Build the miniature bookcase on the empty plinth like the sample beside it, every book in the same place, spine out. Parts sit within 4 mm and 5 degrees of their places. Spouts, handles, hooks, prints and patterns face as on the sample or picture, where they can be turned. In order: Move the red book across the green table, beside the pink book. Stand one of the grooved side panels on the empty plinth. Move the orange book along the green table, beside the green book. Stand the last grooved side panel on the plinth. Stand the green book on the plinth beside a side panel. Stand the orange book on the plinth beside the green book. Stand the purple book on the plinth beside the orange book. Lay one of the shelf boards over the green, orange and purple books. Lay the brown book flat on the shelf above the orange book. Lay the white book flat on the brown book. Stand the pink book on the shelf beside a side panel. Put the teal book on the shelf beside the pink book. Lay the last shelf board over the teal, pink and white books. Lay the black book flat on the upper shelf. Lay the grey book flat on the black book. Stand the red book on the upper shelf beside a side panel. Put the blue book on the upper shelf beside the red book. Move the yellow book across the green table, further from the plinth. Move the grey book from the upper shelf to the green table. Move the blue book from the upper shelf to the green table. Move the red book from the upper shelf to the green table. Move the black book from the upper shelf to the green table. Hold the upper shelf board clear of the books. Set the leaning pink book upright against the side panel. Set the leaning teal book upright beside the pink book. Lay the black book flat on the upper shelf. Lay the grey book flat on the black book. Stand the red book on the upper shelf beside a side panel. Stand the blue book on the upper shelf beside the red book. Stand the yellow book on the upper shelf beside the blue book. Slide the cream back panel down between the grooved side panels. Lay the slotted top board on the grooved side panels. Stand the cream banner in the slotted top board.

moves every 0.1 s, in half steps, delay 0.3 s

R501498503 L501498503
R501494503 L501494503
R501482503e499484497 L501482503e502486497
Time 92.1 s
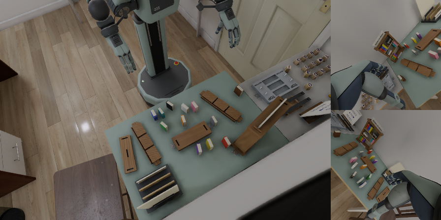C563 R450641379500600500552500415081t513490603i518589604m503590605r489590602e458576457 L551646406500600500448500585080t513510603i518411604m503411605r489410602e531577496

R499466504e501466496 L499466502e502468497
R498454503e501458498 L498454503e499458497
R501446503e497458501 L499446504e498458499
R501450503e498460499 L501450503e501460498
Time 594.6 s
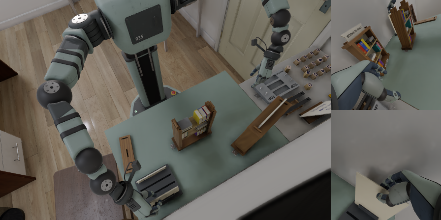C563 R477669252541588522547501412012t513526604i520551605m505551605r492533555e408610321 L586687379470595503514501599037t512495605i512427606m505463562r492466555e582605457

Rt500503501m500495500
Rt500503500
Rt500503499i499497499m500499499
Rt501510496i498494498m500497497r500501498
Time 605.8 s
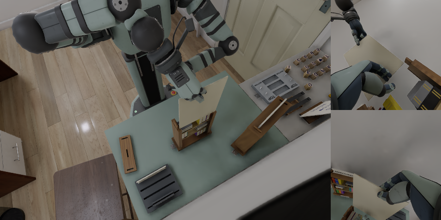C563 R515607316542589519537502407000t513530604i520542605m505543605r492536547e419569338 L512660324513550415495586550014t513474604i520447605m505448606r492466555e558663412

R489506508499496493500
R490506511
R493506514
R494506515
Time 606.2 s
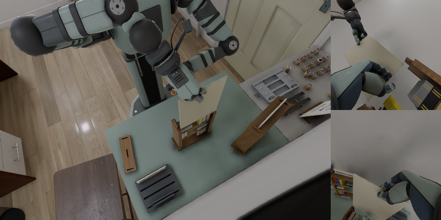C563 R514607316544587520539501408000t513530604i520542605m505543605r492536547e417570336 L512660324513550415495586550014t513474604i520447605m505448606r492466555e558663412

R494504512
R495502509
hold
hold
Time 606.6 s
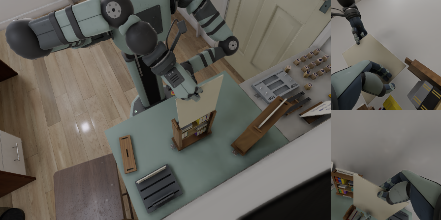C563 R513609318545587520540500408000t513530604i520542605m505543605r492536547e414571336 L512660324513550415495586550014t513474604i520447605m505448606r492466555e558663412

R499500502
hold
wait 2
R497498501501498498500 L499498502
R498500499 L500498500e498506508
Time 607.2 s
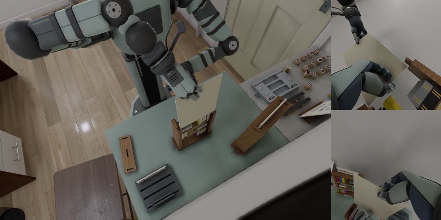C563 R512610319545587520539500408000t513530604i520542605m505543605r492536547e414571336 L512660324513550415495586550014t513474604i520447605m505448606r492466555e558663412

R500500500500498500500
L501500503
hold
hold
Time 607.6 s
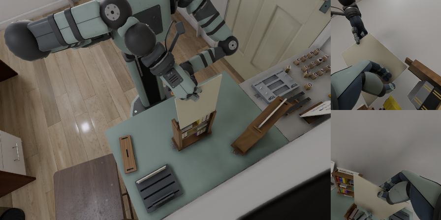C563 R512610319546587521540500409000t513530604i520542605m505543605r492536547e413572335 L512660324513550415495586550014t513474604i520447605m505448606r492466555e558663413

hold
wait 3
R499500502t503514495i499497499m500494496 L499498502
R499504502
hold
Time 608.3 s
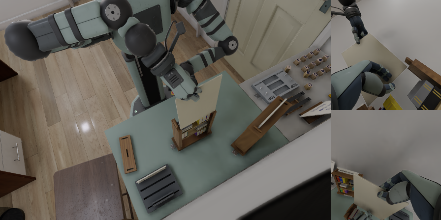C563 R512610319545587521541500409000t513530604i520542605m505543605r492536547e414572335 L512660324513550415495586550014t513474604i520447605m505448606r492466555e558663413

R498504504
R498504504
hold
hold
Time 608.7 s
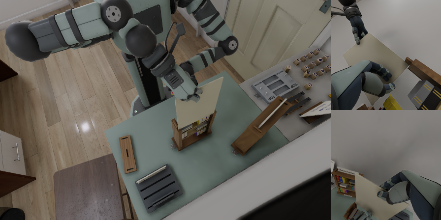C563 R512611318545587521541500409000t513531604i520542606m506543605r492536547e414572335 L512660324513550415495586550014t513474604i520447605m505448606r492466555e558663413

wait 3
R497496501501498498500
R497492501502496496500
R497492501503492495500
R496494500503492495500
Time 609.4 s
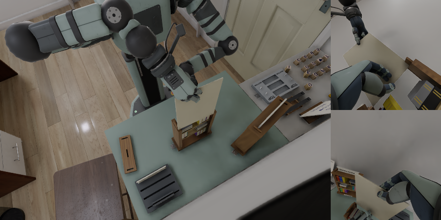C563 R512611319545587521541500409000t514531604i520542606m506543605r492536547e413572335 L512660324513550415495586550014t513474604i520447605m505448606r492466555e558663413

R496496500502496496500
hold
hold
hold
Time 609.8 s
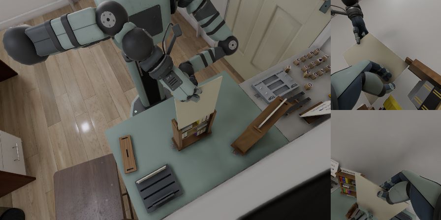C563 R512610318547585524545501411000t514531604i520543606m506543605r492536547e411574334 L512660324513550415495586550014t513474604i520447605m505448606r492466555e558663413

hold
hold
R499498502501498498500
R499498502502496496500
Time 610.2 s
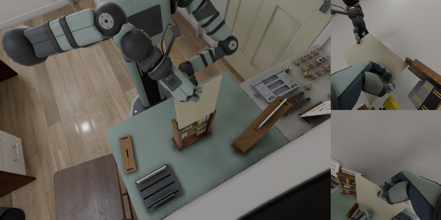C563 R512610318547585525545501411000t514531604i520543606m506543605r492536547e410574334 L512660324513550415495586550014t513474604i520447605m505448606r492466555e558663413

hold
hold
hold
hold
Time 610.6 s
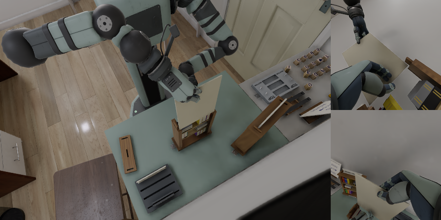C563 R512610318548584526547501412000t514531604i520543606m506543605r492536547e410575333 L512660324513550415495586550014t513474604i520447605m505448606r492466555e558663413

hold
Rt501514495m499495498
hold
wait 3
R500500504
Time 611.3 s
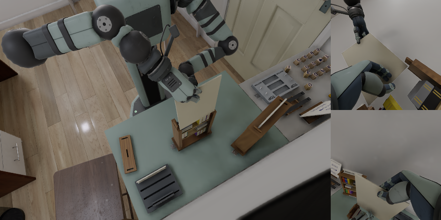C563 R512610318548584526547501412000t513531604i520543606m505543605r492536547e410575333 L512660324513550415495586550014t513474604i520447605m505448606r492466555e558663413

R498502504
R499504502
R499504502
R498504504
R498504504
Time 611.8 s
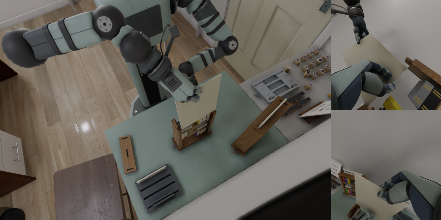C563 R512610318548584526547501412000t513531604i520543606m505543605r492536547e409575333 L512660324513550415495586550014t513474604i520447605m505448606r492466555e558663413

hold
hold
hold
hold
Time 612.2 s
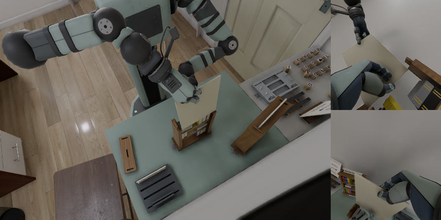C563 R512611318548584526547501412000t513531604i520543606m505543605r492536547e409576333 L512660324513550415495586550014t513474604i520447605m505448606r492466555e558663413

hold
R500494504
R502490505499502502500
R504490506498504504500
R504492506497504505500
R502494505498504504500
hold
